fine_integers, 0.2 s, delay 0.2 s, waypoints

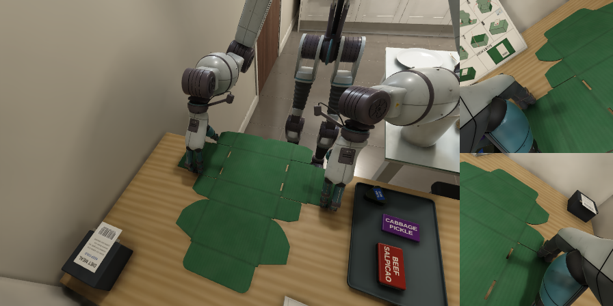R 640 -322 872, -13 0 -99, 99 -8 -13, 119, tips 21 -14 152, 30 130 154, 6 131 155. L 634 92 871, -13 -1 -99, -99 -6 13, 119, tips 21 14 152, 30 -130 154, 6 -131 154. Base. Camera 1033 13 1500, -52 -32 -79, -37 92 -13
64046,-32205,87157,-22362,-20708,1385,11900,2138,-1367,15188,2994,12960,15360,609,13078,15481,63399,9230,87102,22138,-20875,-1295,11900,2139,1369,15188,2992,-12959,15360,592,-13054,15419,0,0,0

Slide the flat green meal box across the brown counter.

60443,-30607,87050,-22173,-20766,1424,11900,2124,-1353,15192,2996,12954,15362,572,13023,15453,60215,10617,86978,22181,-20754,-1347,11900,2134,1347,15195,2996,-12955,15362,580,-13005,15449,-16,51,5
